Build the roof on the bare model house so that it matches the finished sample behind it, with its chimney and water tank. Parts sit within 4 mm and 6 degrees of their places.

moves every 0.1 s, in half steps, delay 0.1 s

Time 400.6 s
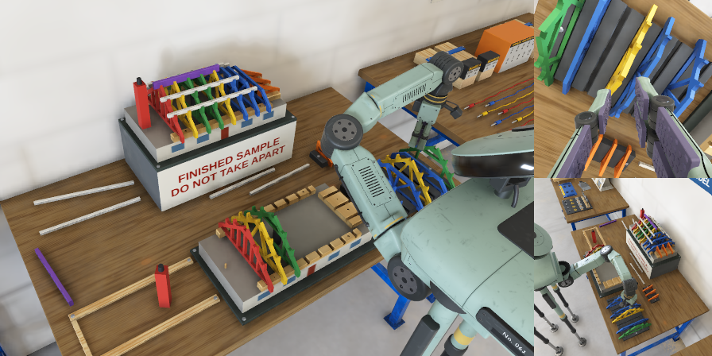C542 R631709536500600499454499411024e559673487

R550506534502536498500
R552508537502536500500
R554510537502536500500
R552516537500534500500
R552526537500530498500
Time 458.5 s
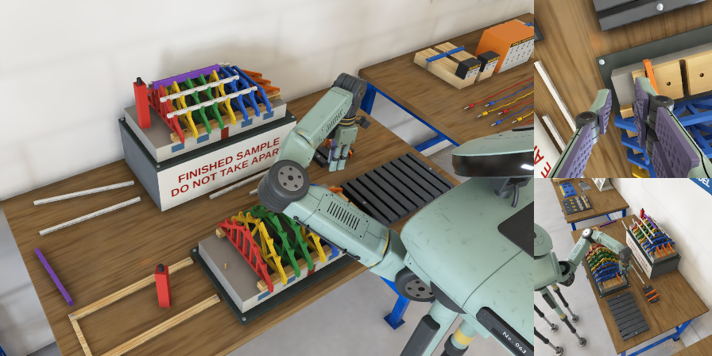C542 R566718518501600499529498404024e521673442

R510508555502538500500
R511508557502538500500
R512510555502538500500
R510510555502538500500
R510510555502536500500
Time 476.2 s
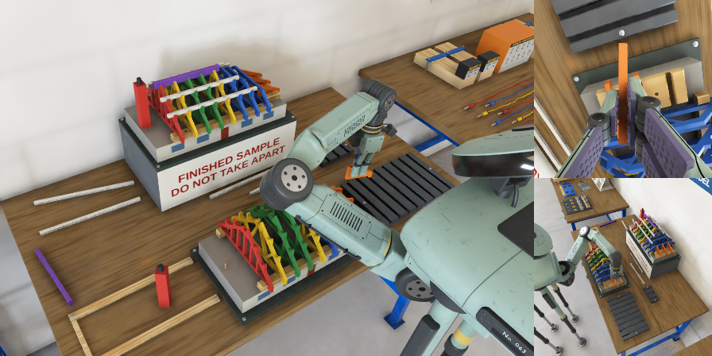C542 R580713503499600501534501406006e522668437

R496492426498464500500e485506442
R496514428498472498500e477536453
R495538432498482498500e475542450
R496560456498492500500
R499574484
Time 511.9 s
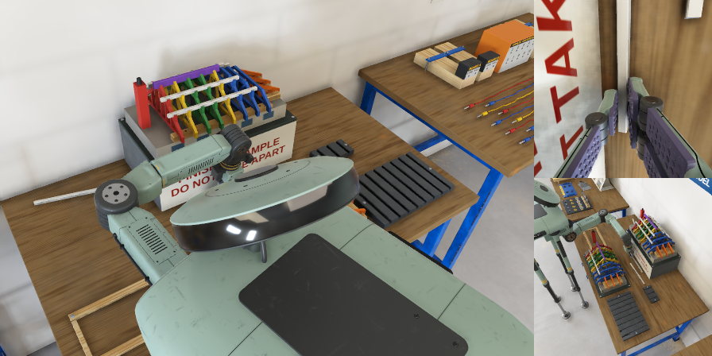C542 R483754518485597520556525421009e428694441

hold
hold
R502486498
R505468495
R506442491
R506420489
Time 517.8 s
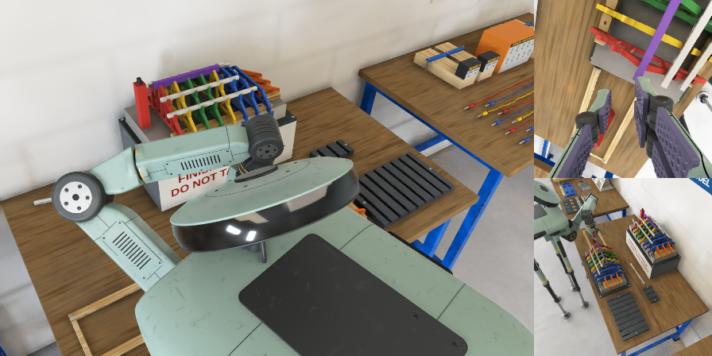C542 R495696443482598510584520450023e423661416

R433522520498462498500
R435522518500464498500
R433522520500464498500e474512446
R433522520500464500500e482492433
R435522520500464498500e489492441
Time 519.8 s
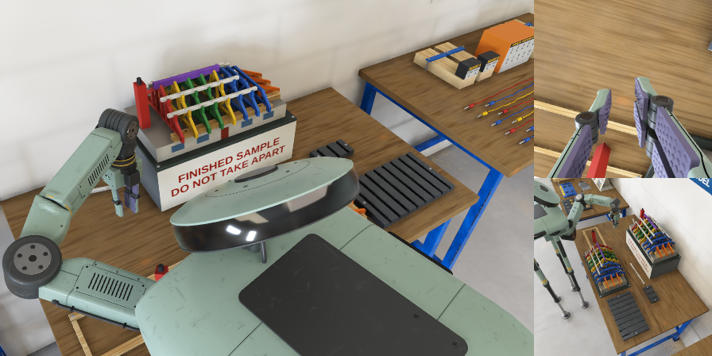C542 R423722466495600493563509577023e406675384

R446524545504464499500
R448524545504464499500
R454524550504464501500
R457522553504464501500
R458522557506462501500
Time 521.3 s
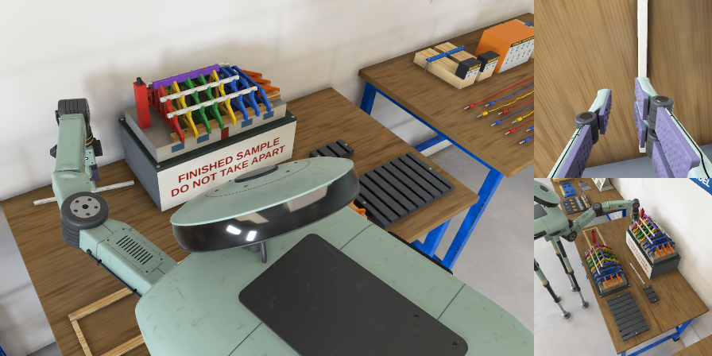C542 R387743510501600499466501594024e416688424

R490530522
R496516509502500502500
hold
R502500502
hold
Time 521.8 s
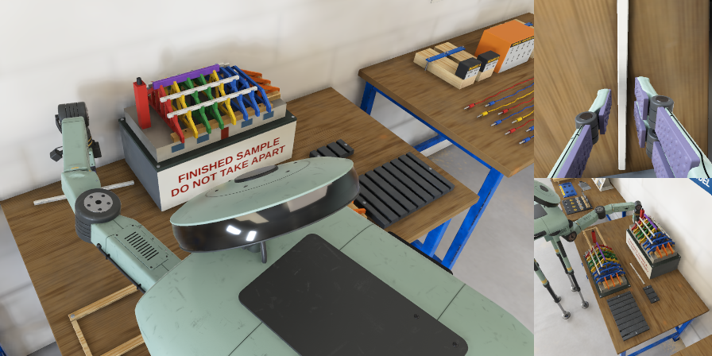C542 R385749514500600500463500593024e420693432

R500502500
R500512500
R500522500
R500524500
R500518500
R500510500
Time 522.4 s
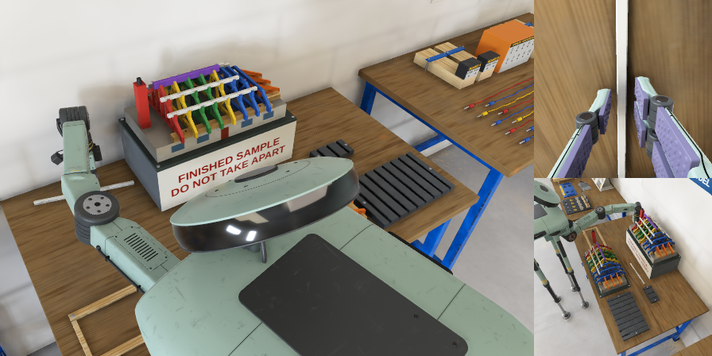C542 R385752515500600500463500593024e420695431

hold
hold
hold
R500500500500500500476
hold
hold
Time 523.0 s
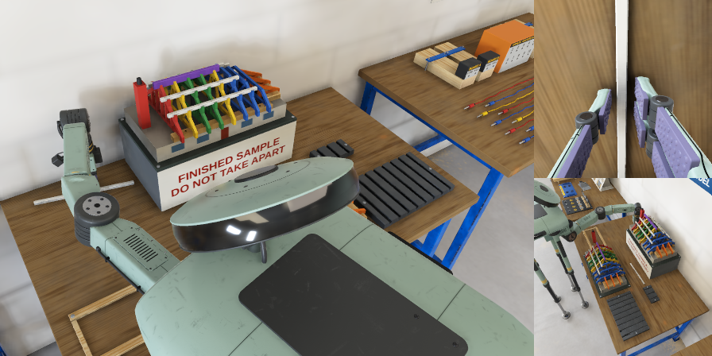C542 R385754515500600500463500593022e419695431

hold
hold
hold
hold
hold
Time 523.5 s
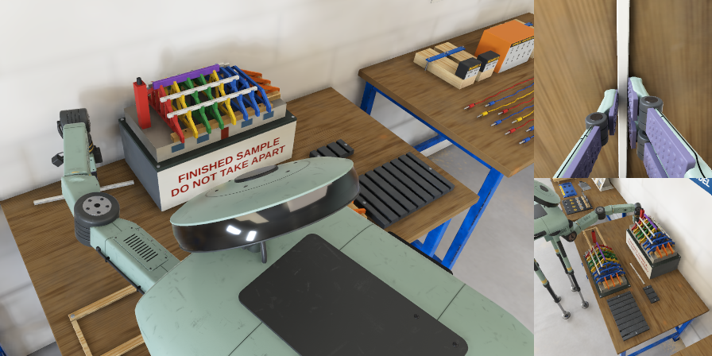C542 R385754515500600500463500593009e419695431

hold
hold
R500486498
R501468494
R500448478
R498436457
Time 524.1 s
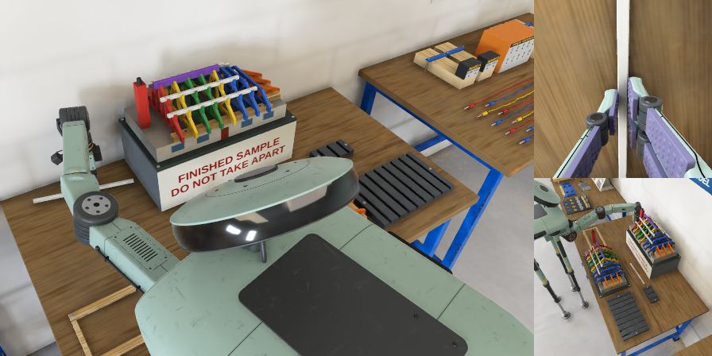C542 R385750514500600500463500593009e419694430

R496432438
R497430424
R498432416
R498436416
R498438416
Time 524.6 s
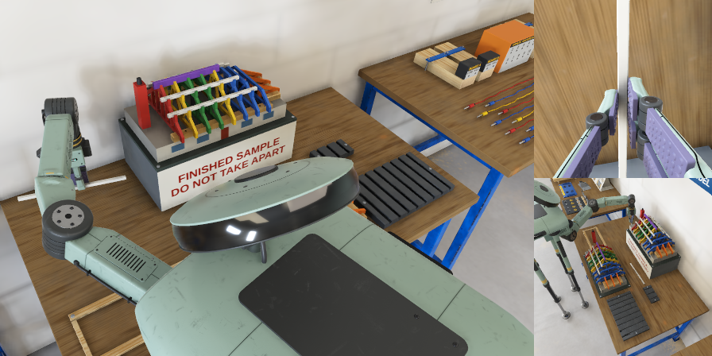C542 R384732497499600501463499593009e411682410

R496438416e486472424
R496436414
R496438414
R498440416
R496442414
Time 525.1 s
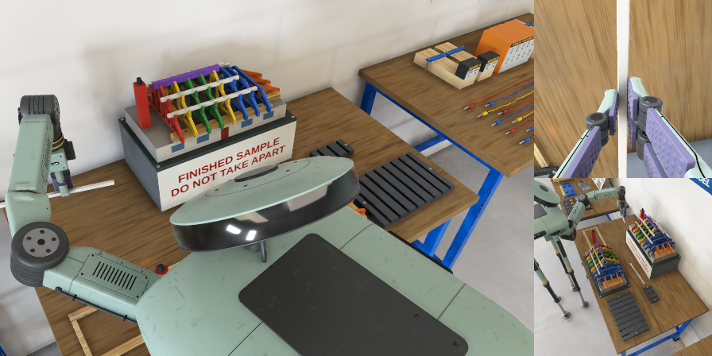C542 R384715474499600501463499593009e407673388

R498450418
R498464428
R497488451
R498506469
R499510485
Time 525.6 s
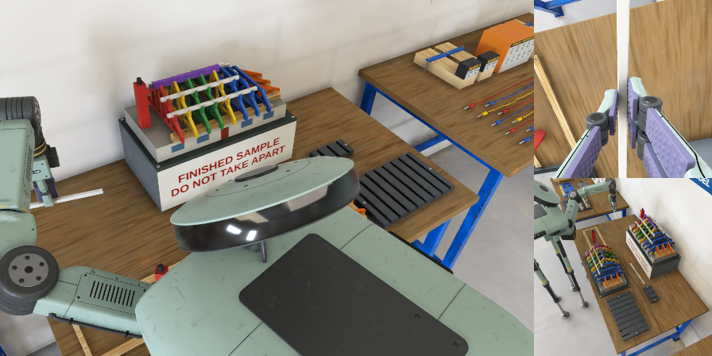C542 R383704454499600500463499593009e409668370

hold
hold
hold
B499499499
B497495496
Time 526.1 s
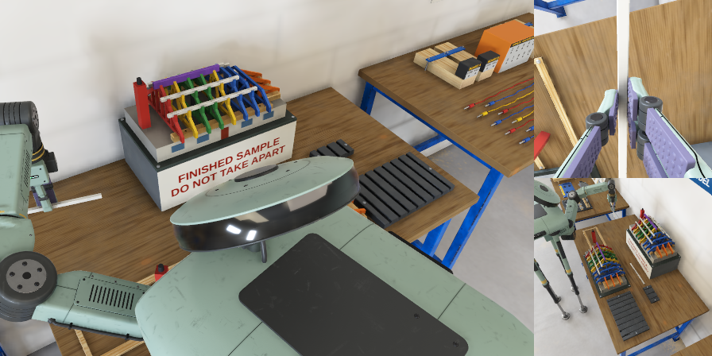C542 R383706452500600500463500593009e409668369

B493490492
B489484487
B484479483
B481475480
B478471477
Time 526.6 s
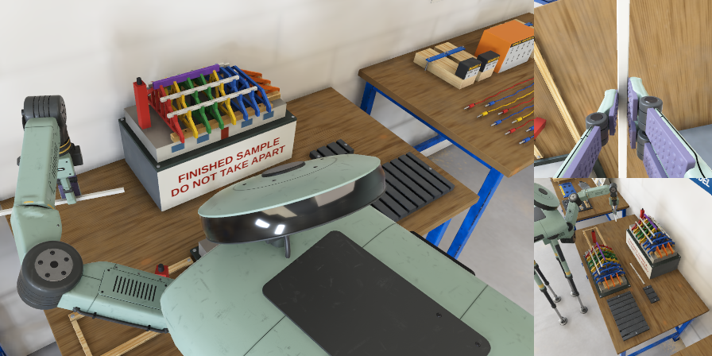C542 R398706460500600500467500594009e418668375

B476468473
B474465471
B472462469
B471461468
B470460467
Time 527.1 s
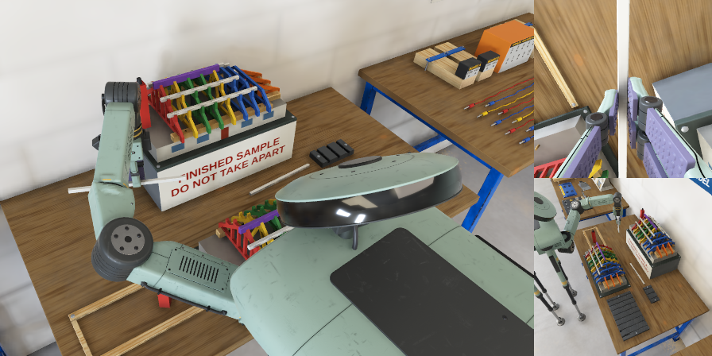C542 R435706478500600500478500598009e445668390

R500500500 B469459466
B469460467
B469460467
B471462469
B473464470
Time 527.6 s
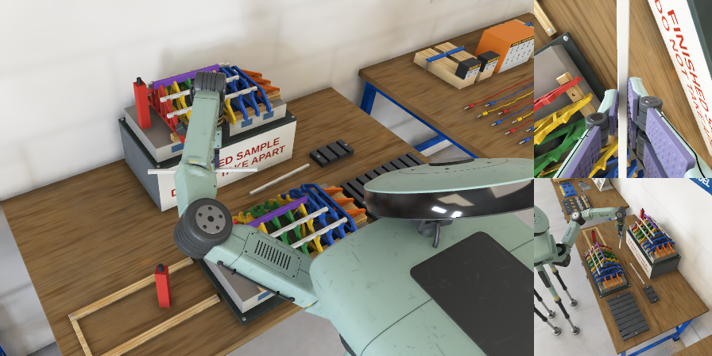C542 R482706493500600500490500600009e480668404

B475467472
B478471476
B481474479
B485479483
B488483486
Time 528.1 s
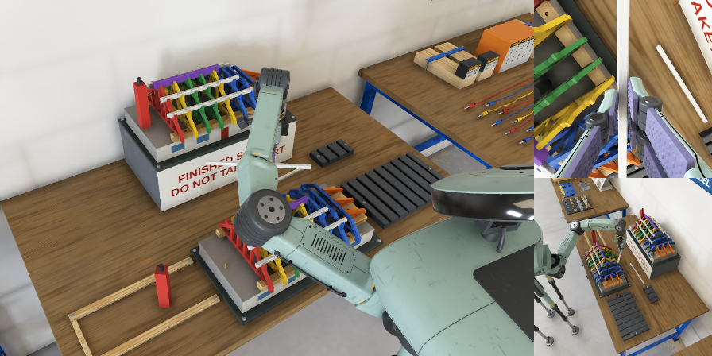C542 R517706500500600500500500600009e509668413

B491488490
B496494495
hold
hold
hold
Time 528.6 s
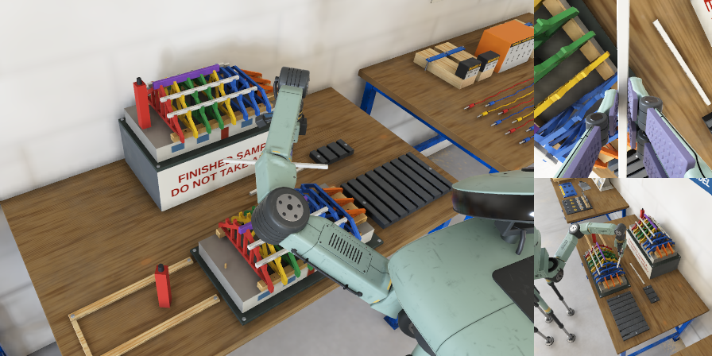C542 R526706502500600500502500600009e518668415

hold
hold
hold
R497500485500490500500
R493498472500480500500
R490498466500472500500
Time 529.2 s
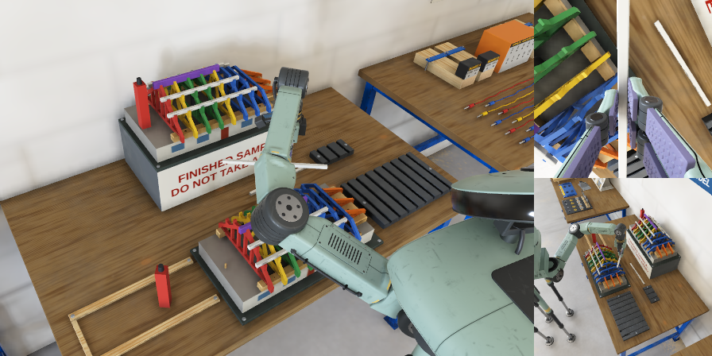C542 R526706500500600500499500600009e517668413

R491498464500468500500
R493500464500466500500
R493500464500466500500
R492504466498468500500
R490508467498468498500
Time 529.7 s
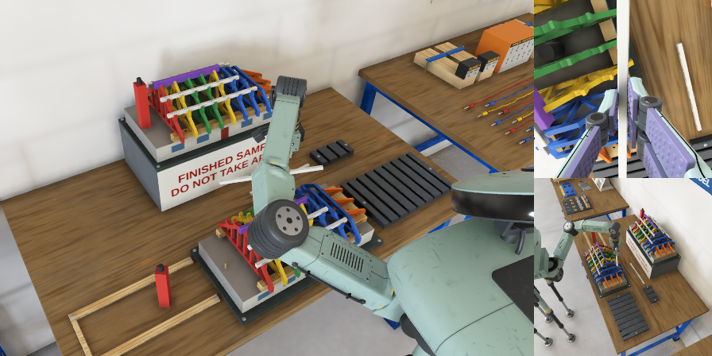C542 R524706490499600501470499595009e516665403

R492514468500466498500
R493522472500468500500
R495536483500478500500
R498548491500490500500
R498546498
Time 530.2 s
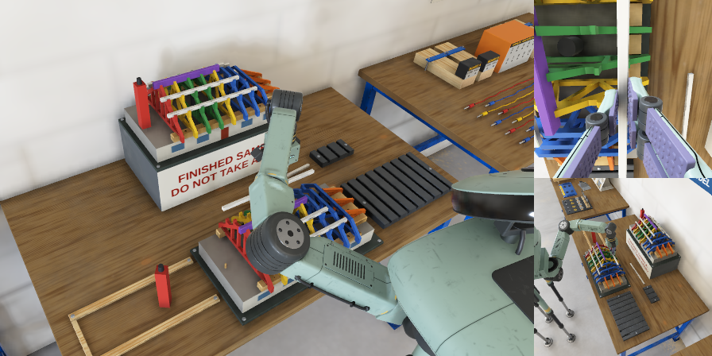C542 R522711483500600500444500583009e516665394

R500532500
R500516500
hold
hold
hold
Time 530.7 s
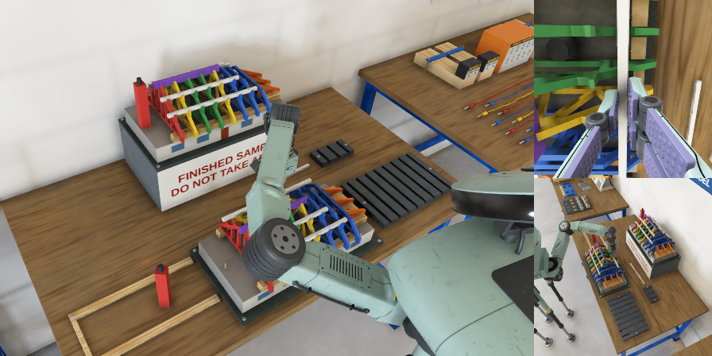C542 R522719483500600500443500582009e514668393

R500502500
R500506500498500500500
R500510500
R500510500
R500508500
R500508500
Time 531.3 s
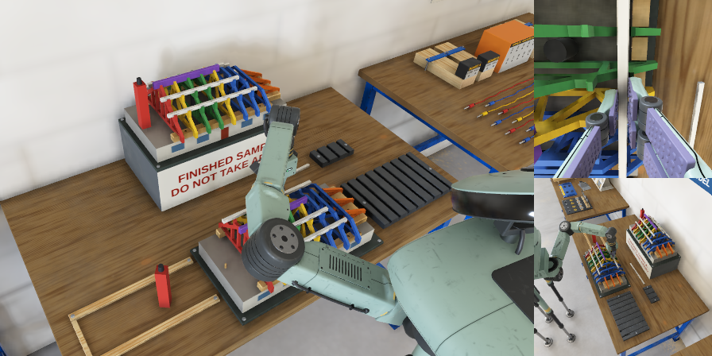C542 R521721483500600499443501582009e514668393

R500506500
hold
hold
R500500500500500500515
hold
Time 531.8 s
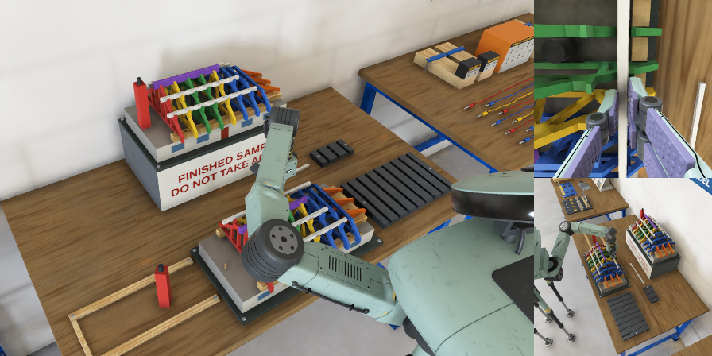C542 R521721483500600499443500582009e514669393

hold
hold
hold
hold
R500488500
R500472500
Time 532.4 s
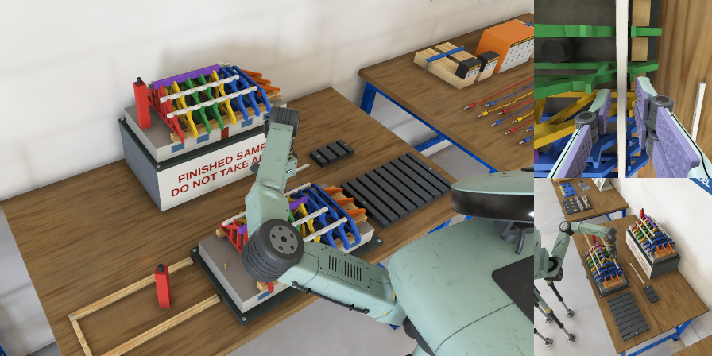C542 R521722483500600499443500582024e514669393

R502450502e507486505
R502440513
R507466548
R514500584500498500500
R517528601
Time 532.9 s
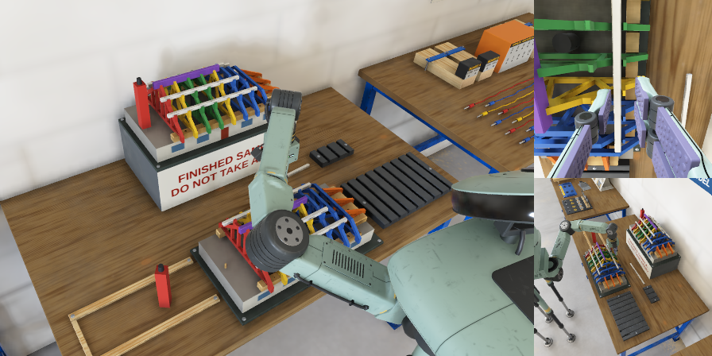C542 R522711487500600500443500582024e516665399

R517540601502498500500
R516544597502496500500
R516546595
R516552597502498502500
R515558593502496502500
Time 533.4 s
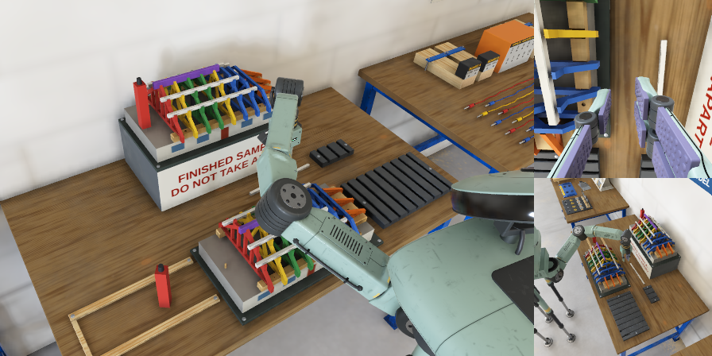C542 R526720514501600499441501581024e521671425

R512568586
R510574573
R510578555504498501500
R505576536
R502560519
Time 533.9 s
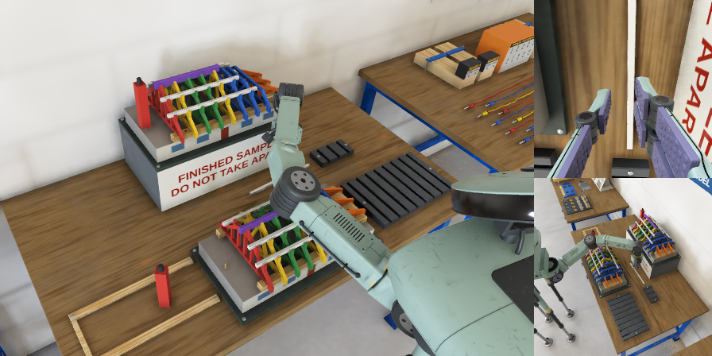C542 R530739535501600499439501579024e529682445

R500542508
R500520502
hold
hold
R500514500
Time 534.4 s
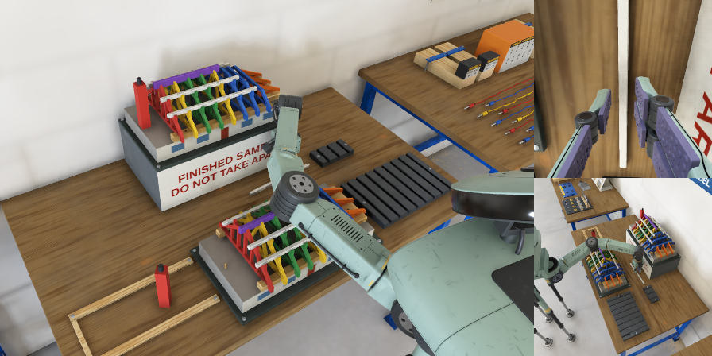C542 R530748538500600500439500579024e529687447

R498526500
R498526500
R500518500
hold
R500504500
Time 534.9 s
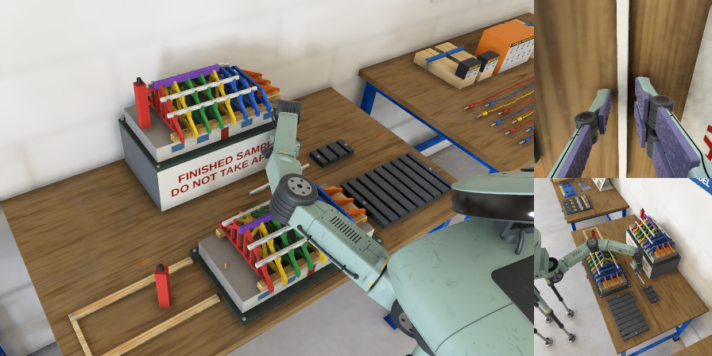C542 R530753538500600500439500579024e528689447

hold
hold
R500500500500498500476
hold
hold
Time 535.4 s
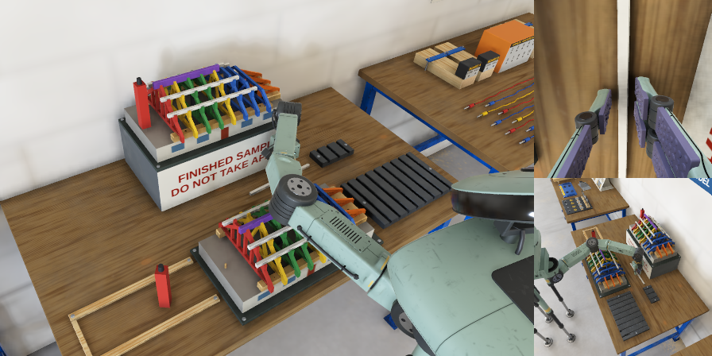C542 R530754538500600500438500579022e528689447

hold
hold
hold
hold
hold
